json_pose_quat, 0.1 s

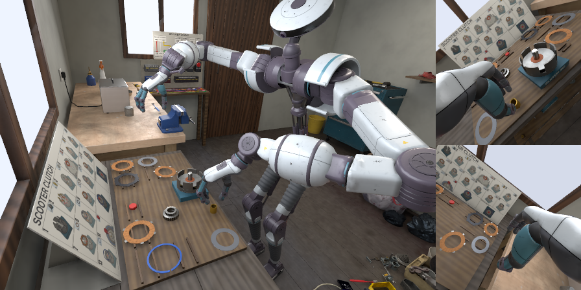R 600 -367 286, 0 1 -100, 100 0 0, 86, tips 22 5 153, 30 111 155, 6 112 154. L 546 148 82, 0 0 -100, -93 36 0, 36, tips 21 -30 153, 30 -86 155, 6 -86 154. Base. Camera 953 734 647, -51 -74 -44, -84 53 8
{"right": {"position": [0.600, -0.367, 0.286], "rotation": [0.003, -0.709, -0.705, -0.003], "gripper": 0.086, "thumb": [0.022, 0.005, 0.153], "index": [0.030, 0.111, 0.155], "middle": [0.006, 0.112, 0.154]}, "left": {"position": [0.546, 0.148, 0.082], "rotation": [0.002, -0.568, 0.823, -0.001], "gripper": 0.036, "thumb": [0.021, -0.030, 0.153], "index": [0.030, -0.086, 0.155], "middle": [0.006, -0.086, 0.154]}, "base": [0.000, 0.000, 0.000]}

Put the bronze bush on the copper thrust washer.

{"right": {"rotation": [0.004, -0.708, -0.706, -0.004]}, "left": {"position": [0.546, 0.149, 0.048], "rotation": [0.002, -0.568, 0.823, -0.002], "index": [0.030, -0.085, 0.155]}}
